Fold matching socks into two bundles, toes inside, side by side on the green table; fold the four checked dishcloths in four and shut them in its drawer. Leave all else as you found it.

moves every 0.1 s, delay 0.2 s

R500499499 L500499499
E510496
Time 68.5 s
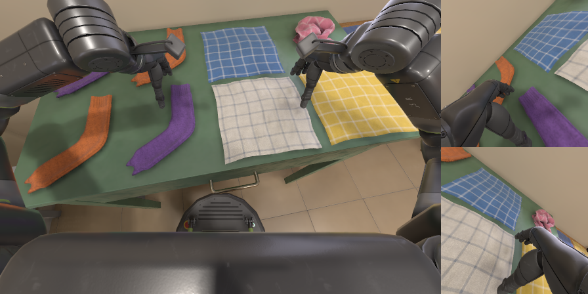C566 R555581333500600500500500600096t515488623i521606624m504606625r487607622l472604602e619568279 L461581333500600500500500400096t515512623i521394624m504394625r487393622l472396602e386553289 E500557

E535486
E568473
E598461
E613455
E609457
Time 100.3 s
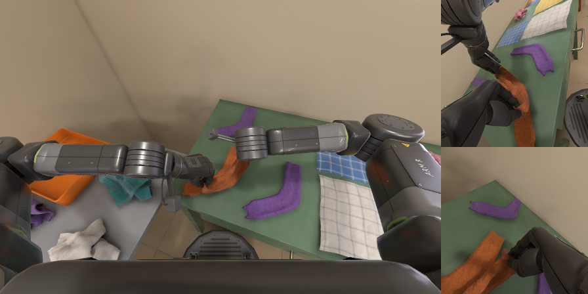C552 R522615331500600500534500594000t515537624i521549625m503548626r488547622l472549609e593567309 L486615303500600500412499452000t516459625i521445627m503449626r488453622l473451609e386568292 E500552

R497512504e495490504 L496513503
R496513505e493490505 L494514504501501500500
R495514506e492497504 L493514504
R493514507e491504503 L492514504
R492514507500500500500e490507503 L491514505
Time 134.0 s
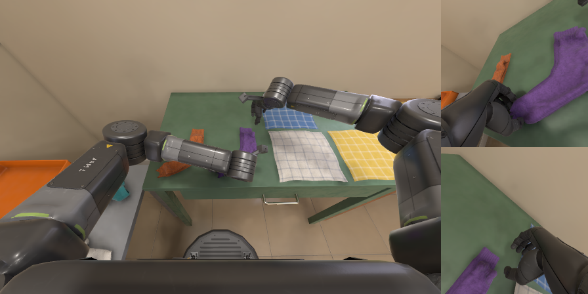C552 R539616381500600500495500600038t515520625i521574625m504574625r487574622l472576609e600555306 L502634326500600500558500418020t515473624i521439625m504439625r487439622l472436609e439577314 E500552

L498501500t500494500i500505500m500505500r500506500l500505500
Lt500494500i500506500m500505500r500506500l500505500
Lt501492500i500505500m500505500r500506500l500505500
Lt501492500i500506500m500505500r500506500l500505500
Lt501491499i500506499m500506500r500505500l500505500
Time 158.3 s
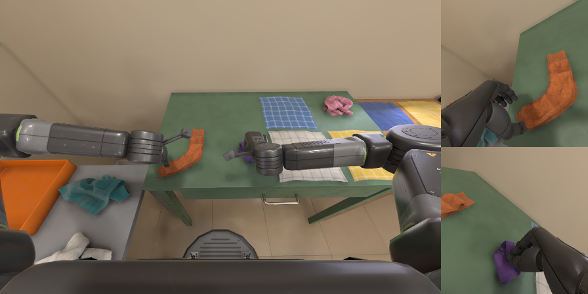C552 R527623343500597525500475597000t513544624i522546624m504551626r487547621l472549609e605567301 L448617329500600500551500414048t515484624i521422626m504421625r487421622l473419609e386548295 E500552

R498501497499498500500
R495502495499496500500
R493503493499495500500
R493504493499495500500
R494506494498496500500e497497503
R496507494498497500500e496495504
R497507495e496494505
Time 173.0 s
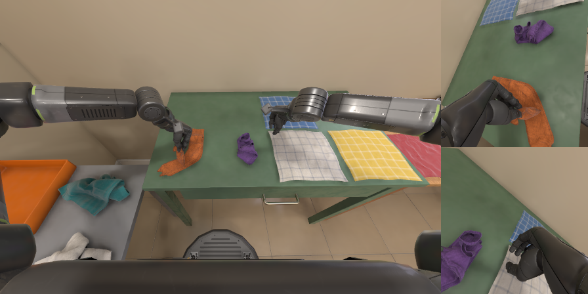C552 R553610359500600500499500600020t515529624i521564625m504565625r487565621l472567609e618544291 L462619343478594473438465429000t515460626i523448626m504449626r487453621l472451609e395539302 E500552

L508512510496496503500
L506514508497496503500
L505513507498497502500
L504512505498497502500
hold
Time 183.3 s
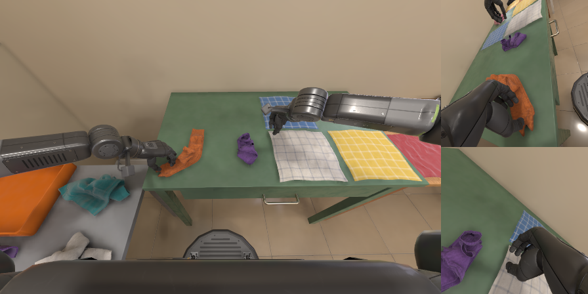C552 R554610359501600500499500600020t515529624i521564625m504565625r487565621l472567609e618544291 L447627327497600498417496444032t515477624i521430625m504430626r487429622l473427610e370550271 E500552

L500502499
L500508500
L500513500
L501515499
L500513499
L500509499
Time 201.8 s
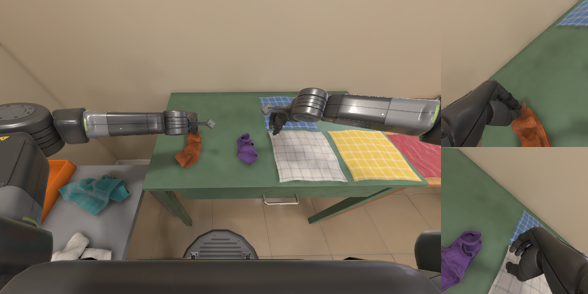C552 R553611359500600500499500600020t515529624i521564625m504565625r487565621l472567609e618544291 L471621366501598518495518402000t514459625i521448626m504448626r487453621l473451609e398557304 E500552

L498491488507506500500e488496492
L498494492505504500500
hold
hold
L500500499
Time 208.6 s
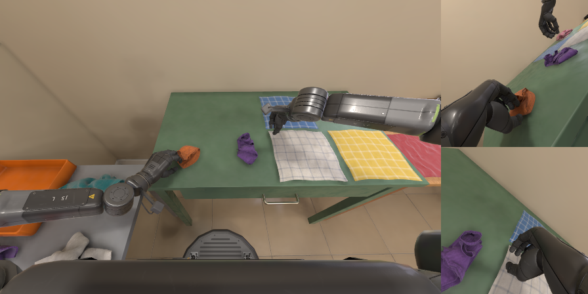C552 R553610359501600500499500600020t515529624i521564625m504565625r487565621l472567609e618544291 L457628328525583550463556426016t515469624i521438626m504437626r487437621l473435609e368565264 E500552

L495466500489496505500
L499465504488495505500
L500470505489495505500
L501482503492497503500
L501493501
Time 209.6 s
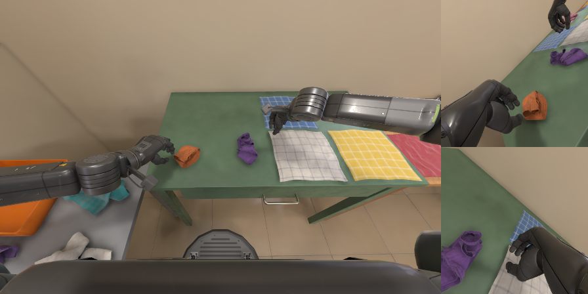C552 R554610359501600500499500600020t515529624i521564625m504565625r487565621l472567609e618544291 L454610327513594532465534413016t515469624i521438626m504437626r487437621l473435609e367554264 E500552

R530499500 L520494515494496503500
R532499500 L523495516494496503500
R533499500 L525496517494496502500
R533499500 L527496517493496502500
R533499500 L528496517493496503500
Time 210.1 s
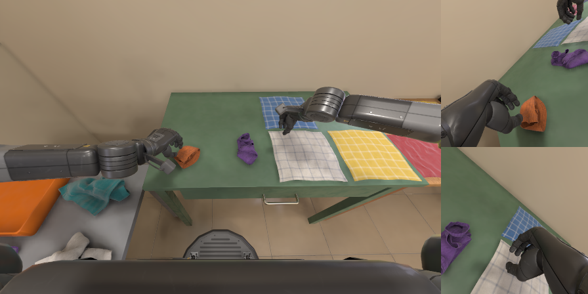C552 R567610359500600500499500600020t515529624i521564625m504565625r487565621l472567609e624545282 L463609334508597523470525408016t515469624i521438626m504437626r487437621l473435609e376552283 E500552

R533499500 L530497517493495503500
R532499500501501501500 L531498517494495502500e536493536
R530499500 L532500515494496501500e535494531
R528498499500500500500 L532501514495497501500e537495528
R527498499 L532503514495497501500
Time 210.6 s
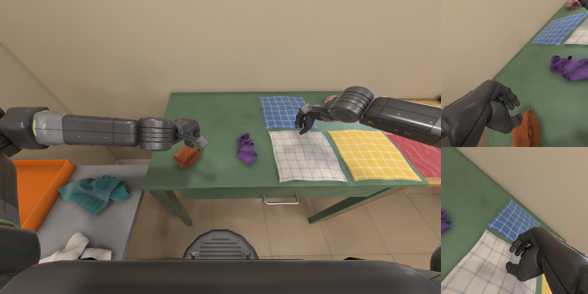C552 R583611360499600500499500600020t515529624i521564625m504565625r487565621l472567609e629546273 L478608343503599512476512404016t515469624i521438626m504437626r487437621l473435609e393548302 E500552

R524499499 L530505513496497501500
R522498499 L529506511496497501500
R518498499e504497492 L528507509496497501500
R517498499 L527507508497498500500
R514498499 L525507507498498500500
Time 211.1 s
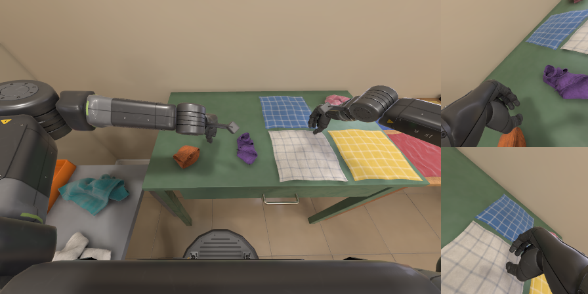C552 R596610360500600500499500600020t515529624i521564625m504565625r487565621l472567609e632547267 L496612349500600502482502402016t515469624i521438626m504437626r487437621l473435609e411549313 E500552

R511499499 L520507506498498500500
R506499499 L512504503
hold
hold
R498498499
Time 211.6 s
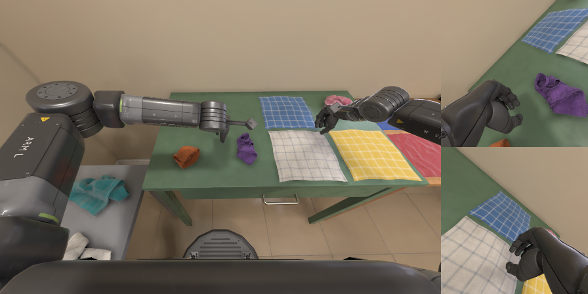C552 R600611360500600500499500600020t515529624i521564625m504565625r487565621l472567609e632546265 L503614352500600500484500401016t515469624i521438626m504437626r487437621l473435609e421552316 E500552

hold
hold
hold
R498498499
hold
L498499499
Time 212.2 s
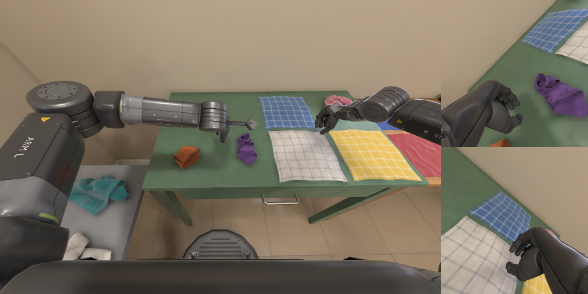C552 R600610360500600500499500600020t515529624i521564625m504565625r487565621l472567609e632546265 L503614352500600500484500401016t515469624i521438626m504437626r487437621l473435609e421552316 E500552

hold
hold
R499499499
L503498501t500506500i500494500m500495500r500495500l500494500
L510496505500499500500t500511500i500489500m500489500r500490500l500490500e514496504
L517495509t500516500i500484500m500485500r500490500l500486500e520496505
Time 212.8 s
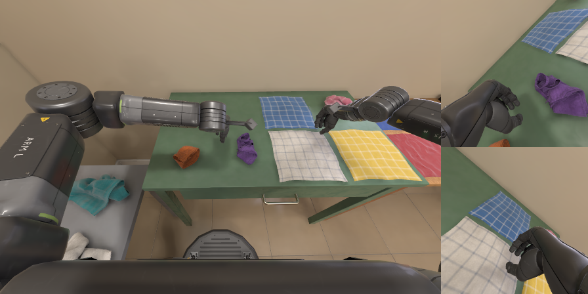C552 R600610360500600500499500600020t515529624i521564625m504565625r487565621l472567609e632546265 L503614352500600500484500401018t515470624i521436626m504436626r487436621l473434609e421552316 E500552

L521495512500498500500t500517500i500483500m500483500r500487501l500485500e526498506
L524496513t500513500i500488500m500488500r500487500l500487500e527500505
L525498512r500489500e530502505
L528500513501499499500e530503503
L530506514
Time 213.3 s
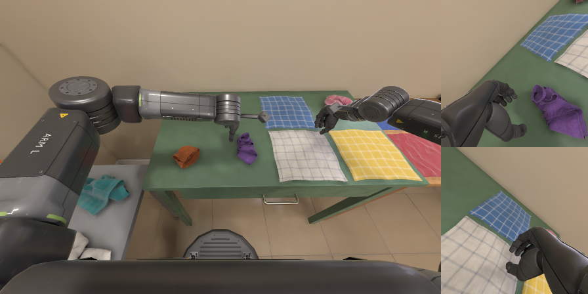C552 R600610360500600500499500600020t515529624i521564625m504565625r487565621l472567609e632546265 L516613359500600500486500401061t515491624i521415626m504415626r487415622l473412609e433550318 E500552

L528509512
L521515508500500500500
L511518504
L503522502
L499524500
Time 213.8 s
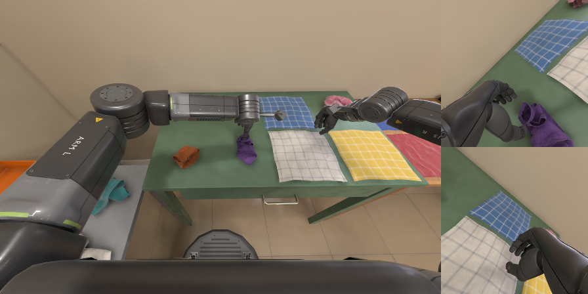C552 R600611360500600500499500600020t515529624i521564625m504565625r487565621l472567609e632546265 L526619363500600500487499401062t515492624i521415626m504415626r487414622l473412609e446556319 E500552

L498524499e505512499
L499519498
L500509499
hold
hold
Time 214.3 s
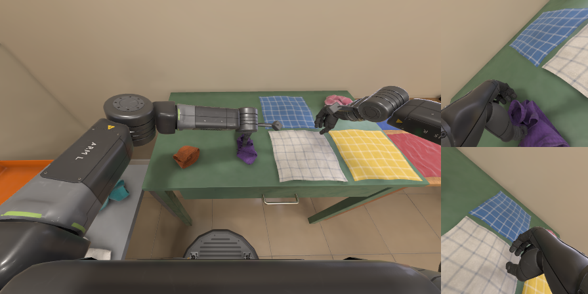C552 R600610360500600500499500600020t515529624i521564625m504565625r487565621l472567609e632546265 L527629364500600500487500401062t515492624i521415626m504415626r487414622l473412609e448561318 E500552

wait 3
Lt500494500i500504500m500505500r500505500l500504500
hold
Li500504500m500505500r500505500l499504500
Lt500496500i500505500m500506500r500505500l499503500
Lt500496500i500505500m500506500r500505500l500503500
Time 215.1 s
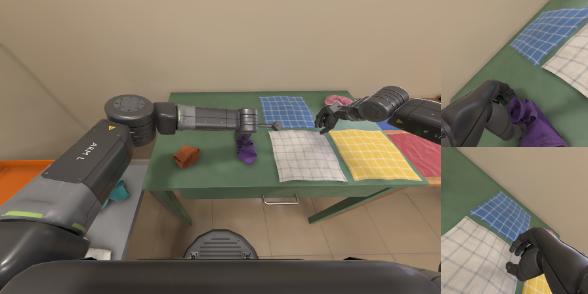C552 R600610360500600500499500600020t515529624i521564625m504565625r487565621l472567609e632546265 L527629364500600500487500401052t515487624i521419626m504420626r487419622l473417610e448561318 E500552

Lt500496500i500505500m500506500r500505500l500503500
Lt500496500i500506500m500506500r500505500l500503500
Lt500496500i500506500m500506500r500505500l500503500
Lt500496500i500506500m500506500r500506500l500503500
Lt500496500i500506500m500506500r500506500l500503500
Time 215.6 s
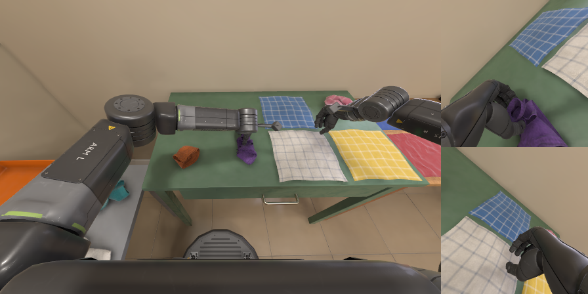C552 R600610360500600500499500600020t515529624i521564625m504565625r487565621l472567609e632546265 L527629364500600500487500401037t515481624i521428626m504430626r487427622l472422610e448561318 E500552

Lt500496500i500506500m500506500r500506500l500503500
Lt500496500i500506500m500506500r500506500l500504500
Lt500495500i500506500m500506500r500506500l500504500
Lt500495500i500506500m500506500r500506500l500504500
Lt500495500i500507500m500506500r500506500l500504500
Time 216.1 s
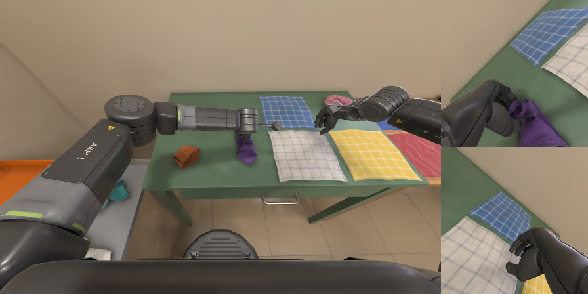C552 R600610360500600500499500600020t515529624i521564625m504565625r487565621l472567609e632546265 L527629364500600500487500401022t515475624i521437626m504439626r487436622l473427610e448561318 E500552

Lt500495500i500507500m500506500r500506500l500505500
Lt500495500i500507500m500506500r500506500l500505500
Lt500495500i500507499m500506499r500506500l500506500
Lt500495500i500507499m500507499r500506500l500506500
Lt500494500i500506499r500506499l500506500
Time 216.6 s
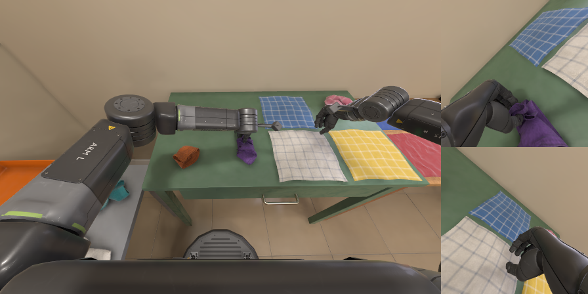C552 R600610360500600500499500600020t515529624i521564625m504565625r487565621l472567609e632546265 L527629364500600500487500401003t515467625i521448626m504449626r487447622l472436610e448561318 E500552

Lt500494500r500506499l500506500
Lt500492499l500506500
Lt500490497i499505498m500503499l500508500
Lt502478492i498511495m501506497l501509500
Lt503468486i497516492m501509495
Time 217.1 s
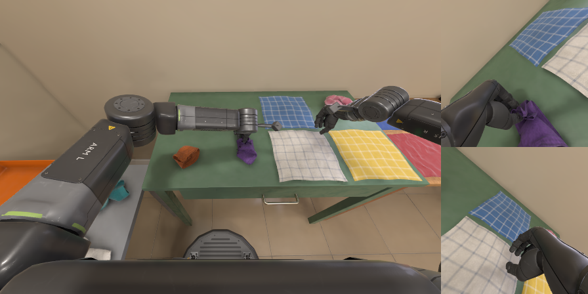C552 R600610360500600500499500600020t515529624i521564625m504565625r487565621l472567609e632546265 L527629364500600500487500401000t515466626i522451625m504452626r487453621l472445610e448561318 E500552

Lt504465485i498517492m501509495
Lt504466485
hold
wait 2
L498494498502500500500
L498488496504501500500
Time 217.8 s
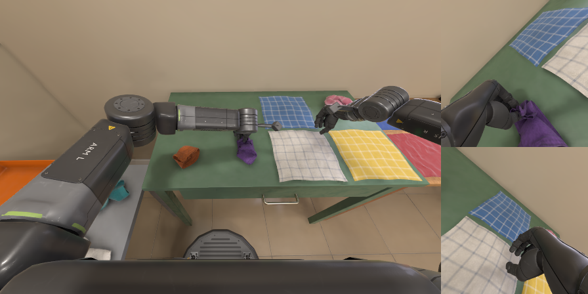C552 R600610360500600500499500600020t515529624i521564625m504565625r487565621l472567609e632546265 L527629364500600500487500401000t515463625i521450626m502454625r487454621l473452610e448561318 E500552

L498485494505502499500
L497483493506502499500
L496483491507503498500
L497484490509504498500
L496485489510505498500
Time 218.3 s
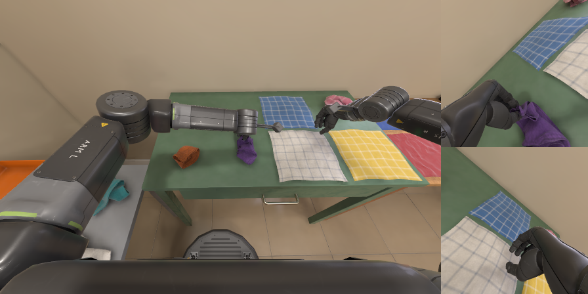C552 R600610360500600500499500600020t515529624i521564625m504565625r487565621l472567609e632546265 L526622361502599511483511402000t515463625i521450626m502454625r487454621l473452610e444558319 E500552

L496486487510506498500e488493500
L496488487509506498500e489493500
L496491488508505498500
L497494493505503498500
hold
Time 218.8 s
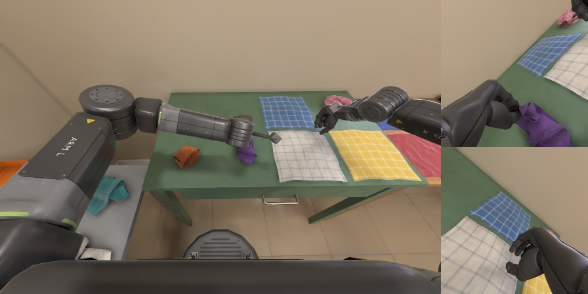C552 R600610360500600500499500600020t515529624i521564625m504565625r487565621l472567609e632546265 L525617356506597525475526407000t515463625i521450626m502454625r487454621l473452610e438555319 E500552

hold
hold
hold
L497499494503502500500
L495500490506504499500
L493500487507505498500
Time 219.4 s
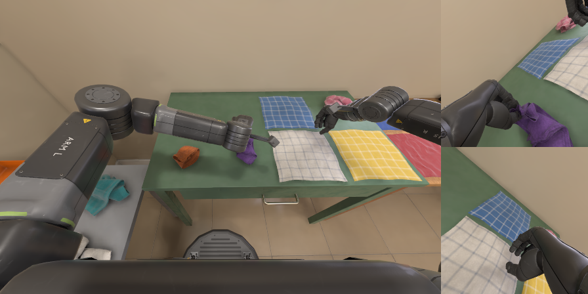C552 R600610360500600500499500600020t515529624i521564625m504565625r487565621l472567609e632546265 L525616356508596527474528408000t515463625i521450626m502454625r487454621l473452610e436556319 E500552

L493500486507506497500
L494500484507506497500e489504498
L493501484507506497500e489503498
L493501484507506497500
L492503485507506498500
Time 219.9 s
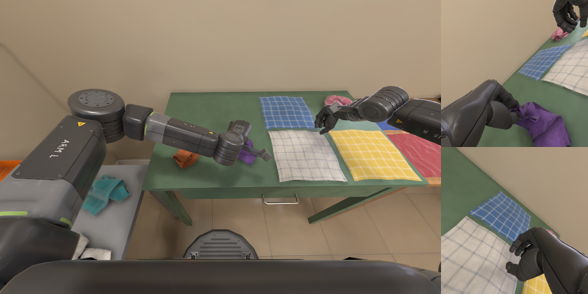C552 R600610360500600500499500600020t515529624i521564625m504565625r487565621l472567609e632546265 L522616350514592537467540415000t515463625i521450626m502454625r487454621l473452610e430558318 E500552

L492505484507506497500
L491508485506506497500
L492510486505506497500
L493511487504505497500
L494512489504504498500e494512496
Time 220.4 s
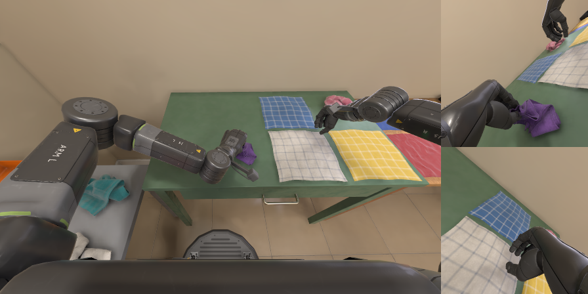C552 R600610360500600500499500600020t515529624i521564625m504565625r487565621l472567609e632546265 L519619343523586546460551424000t515463625i521450626m502454625r487454621l473452610e424563316 E500552

L495512491504503498500e497510497
L496511493503502498500
L496511494502501498500
L496512494502501499500
L496510495502501499500
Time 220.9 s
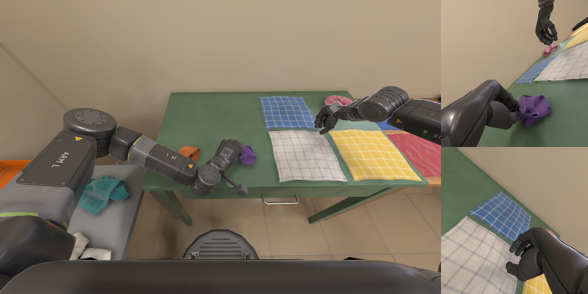C552 R600610360500600500499500600020t515529624i521564625m504565625r487565621l472567609e632546265 L517625338529582549458557429000t515463625i521450626m502454625r487454621l473452610e421569314 E500552

hold
L499501499
hold
hold
hold
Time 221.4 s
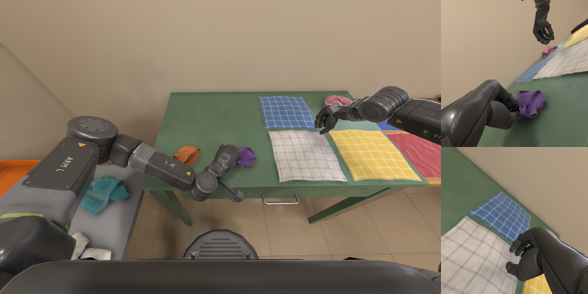C552 R600610360500600500499500600020t515529624i521564625m504565625r487565621l472567609e632546265 L516629337530581551458559431000t515463625i521450626m502454625r487454621l473452610e420572313 E500552

L498500498r500499500l500499500
L497500497500501500500t503477490i499512494m502503497r500496501l499496500
L497500496t501493497i500499499m501492500r500493500l499491500
L497500495t500505500i499492500m501488501r500489500l499484501
L495501493t500508500i499490499m501489500r501492500l500488500
L494501491t500509501i499490499m501489500r500492500
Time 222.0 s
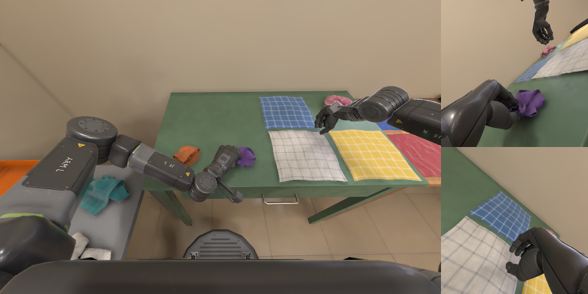C552 R600610360500600500499500600020t515529624i521564625m504565625r487565621l472567609e632546265 L516629336531581550457559431000t515461624i522446626m503448625r487448621l472445610e419572312 E500552

L493500490t500504500i500494500m500495500r500494500e498500499
L493499490i500499500m500498500
L494498491499500500500t500499500
L494499491i500501500
L494499491499500501500
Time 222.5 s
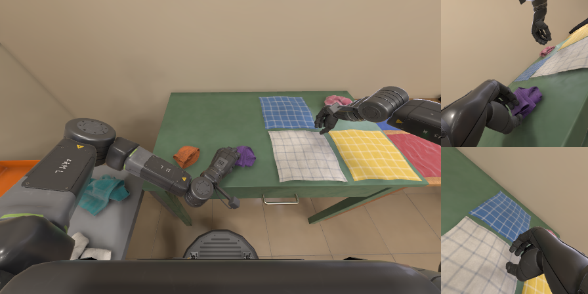C552 R600610360500600500499500600020t515529624i521564625m504565625r487565621l472567609e632546265 L513629332531581550457559431017t515469624i521437625m504437625r488437621l472436610e417573311 E500552

L494499492499500501500
L495499493498500501500
L496498494
L497498496
hold
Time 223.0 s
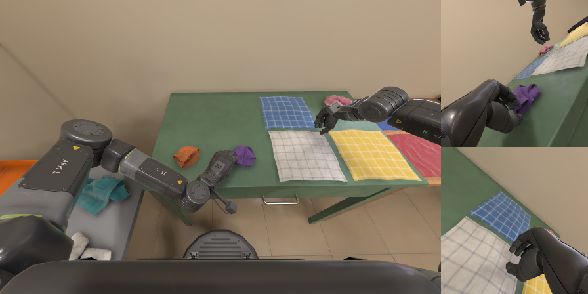C552 R600611360500600500499500600020t515529624i521564625m504565625r487565621l472567609e632546265 L511629328530583548457556430016t515469624i521437625m504437625r488437621l472436610e416573311 E500552

hold
hold
L497491496498499502500e502491504
L495483493495499503500e500483505
L494476494493498504500e498477505
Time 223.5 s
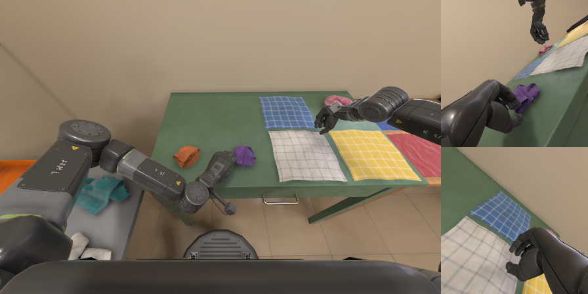C552 R600610360500600500499500600020t515529624i521564625m504565625r487565621l472567609e632546265 L510628327529583547456555429016t515469624i521437625m504437625r488437621l472436610e415572311 E500552

L492474498492497505500e496472505
L491472502491497505500
L489472504490497506500
L489474505489497506500
L490478505490498505500e494468499
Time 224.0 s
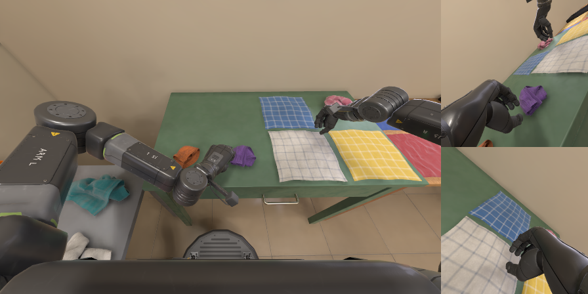C552 R600611360500600500499500600020t515529624i521564625m504565625r487565621l472567609e632546265 L506616326519592535456540420016t515469624i521437625m504437625r488437621l472436610e413558313 E500552

L494486503494499503500
hold
hold
hold
R492499497t500494500i500506500m500505500r500505500l500506500 L491498502499498500500t500506500i500495500m500494500r500494500l500494500
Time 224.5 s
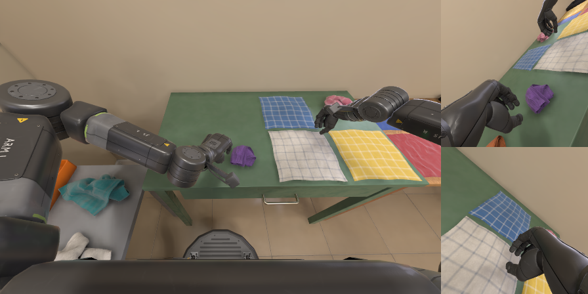C552 R600610360500600500499500600020t515529624i521564625m504565625r487565621l472567609e632546265 L503610328514595527456530416016t515469624i521437625m504437625r488437621l472436610e411549312 E500552

R484499495t500489500i500511500m500511500r500510500l500511500 L483495504498497501500t500507500i500493500m500493500r500493500l500493500
R478499493t500484500i500515500m500513500r500511500l500514500 L477493505498496501500
R477499492i500511500m500512500r500511500l501509500 L475493505498496501500m500498500e481490489
R476500491r500508500l501505500 L474494507497495501500e479489488
R474501491l500503500 L473494508496495502500e480489487
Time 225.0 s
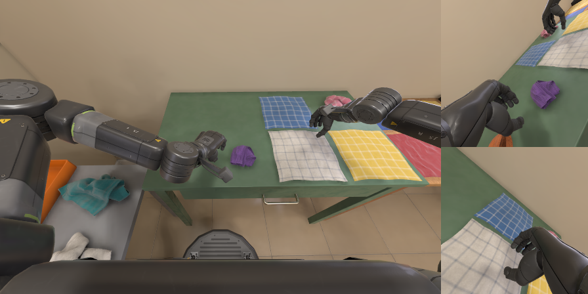C552 R593611358500600500499500600049t515515624i521579625m504578625r487577622l472581609e632546266 L495609330512596525460527413029t515475624i521431625m504431625r488430621l472429610e404547309 E500552

R473503491 L471495509496495502500e479490485
R471502491 L470494509496495502500e478488484
R471501491 L469495509496494501500e478490483
R470503489 L467496510496493501500
R469503490 L466496511496493501500
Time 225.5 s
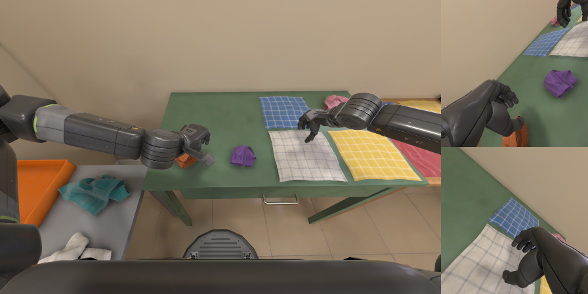C552 R578612353500600500499500600054t515512624i521581625m504582625r487582622l472584609e631547270 L479606335506598518469519407030t515475624i521430625m504431625r488430621l472429610e393541301 E500552

R469505489 L467498512496494502500
R468505489 L467499513495494501500
R468507488 L467499513495494501500e483494481
R468509487e489501520 L467500514494494501500e485494483
R467511486 L467501515494495501500e488494484
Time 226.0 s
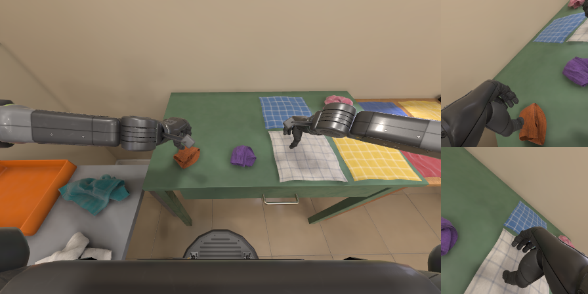C552 R563615348500600500499500600054t515512624i521581625m504582625r487582622l472584609e627548278 L463606341503599510478511403030t515475624i521430625m504431625r488430621l472429610e383539291 E500552

R468513487 L468502516494494501500e490496487
R471515488 L470502515495494501500
R475516491 L472502513496494501500
R479516493 L475503510497494501500
R483517495 L477504508498494501500
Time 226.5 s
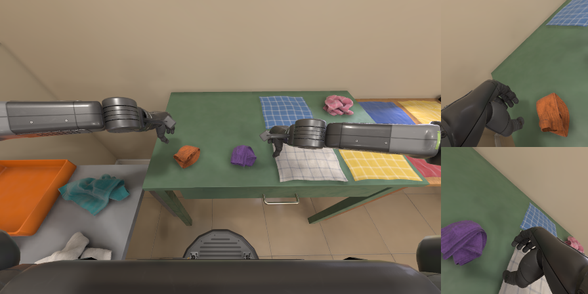C552 R550622342500600500499500600054t515512624i521581625m504582625r487582622l472584609e620550288 L449607348501600502487502401030t515475624i521430625m504431625r488430621l472429610e378537284 E500552

R487518497 L480505506499493501500
R491519498 L483506504500493501500
R494518499 L486506502500493500500
R496511499 L492503501500495500500
R499504499
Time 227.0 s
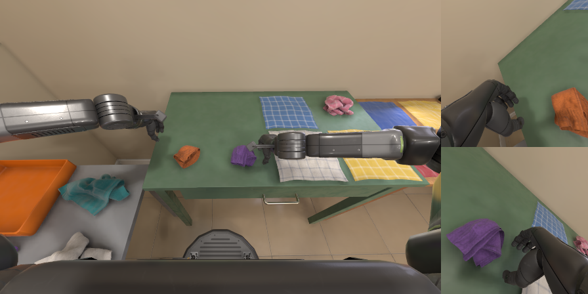C552 R543632341500600500499500600054t515512624i521581625m504582625r487582622l472584609e615556294 L439610351500600500499500400030t515475624i521430625m504431625r488430621l472429610e376539282 E500552

L501499499
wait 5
R501499499 L501498499
hold
hold
L501499499
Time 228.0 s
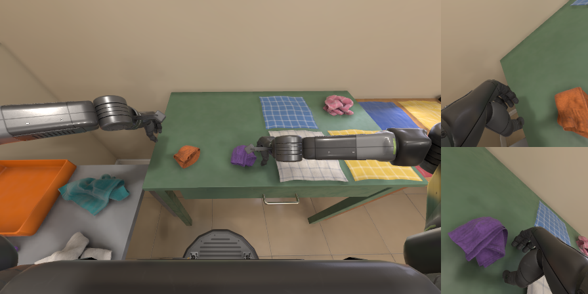C552 R543633341500600500499500600054t515512624i521581625m504582625r487582622l472584609e615557294 L438610351500600500501500400030t515475624i521430625m504431625r488430621l472429610e376540282 E500552

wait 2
R496499499
R491499499
R487499499
R485499500
R484499500
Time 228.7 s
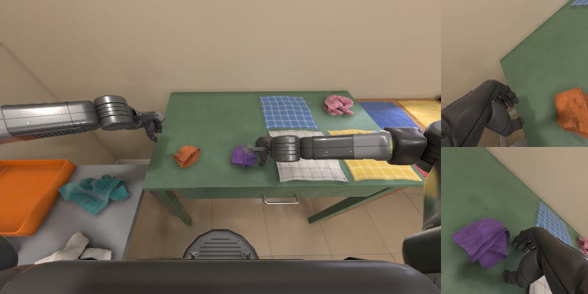C552 R540633341500600500499500600054t515512624i521581625m504582625r487582622l472584609e612558296 L438610351500600500501500400030t515475624i521430625m504431625r488430621l472429610e376540282 E500552

R484499499
R483500498
R483500499
R484499499501501500500
R485498499
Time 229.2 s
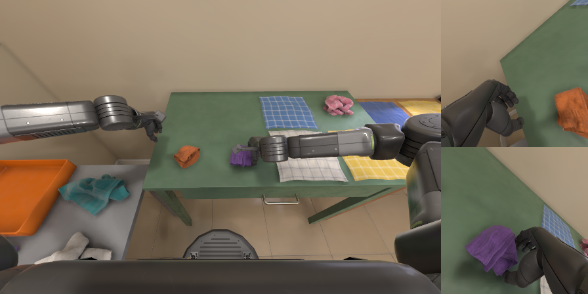C552 R530633341500600500499500600054t515512624i521581625m504582625r487582622l472584609e606559302 L438610351500600500501500400030t515475624i521430625m504431625r488430621l472429610e376540282 E500552

R486499499
R488499499e488498508
hold
R498499499
hold
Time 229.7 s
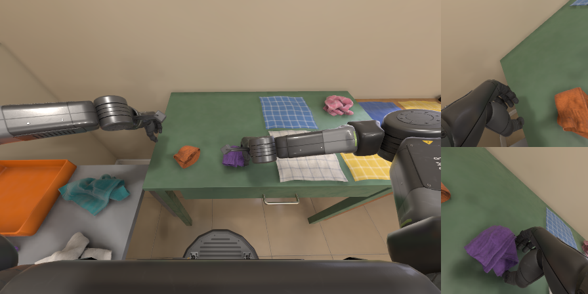C552 R525633341500600501500499600054t515512624i521581625m504582625r487582622l472584609e600560306 L438611351500600500501500400030t515475624i521430625m504431625r488430621l472429610e377540282 E500552

hold
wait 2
R496499499
R492499499
R488499499
R486498499
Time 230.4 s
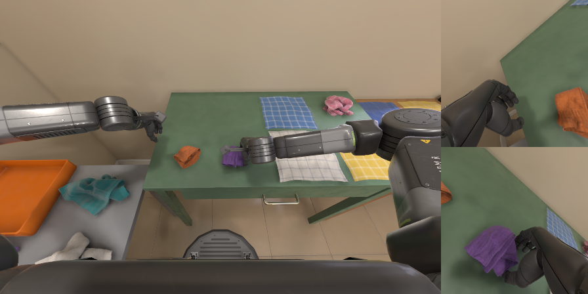C552 R524634341500600501500499600054t515512624i521581625m504582625r487582622l472584609e598560307 L438611351500600500501500400030t515475624i521430625m504431625r488430621l472429610e376540282 E500552

R484498499
R484499499500499500500
R484499499
R484499499
R485499498
